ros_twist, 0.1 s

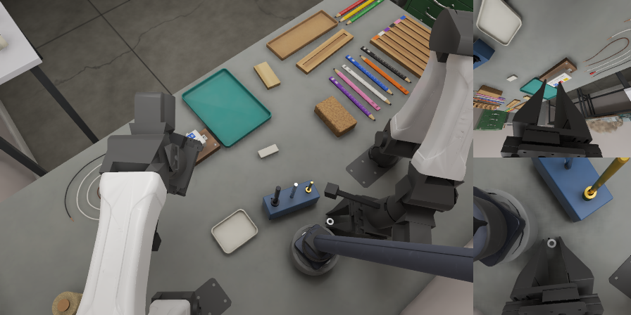R 23 -77 815, 30 30 -91, 73 -69 1, 26. L 254 158 949, 28 -27 -92, 83 55 9, 22. Camera -17 199 1557, 36 -25 -90, -62 -78 -3

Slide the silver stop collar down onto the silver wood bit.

right_twist: {linear: {x: 0.004, y: 0.001, z: -0.005}, angular: {x: -0.02, y: -0.02, z: -0.01}}
right_gripper: {position: 0.019}
left_twist: {linear: {x: 0.000, y: 0.000, z: 0.000}, angular: {x: 0.00, y: 0.00, z: 0.00}}
left_gripper: {position: 0.022}
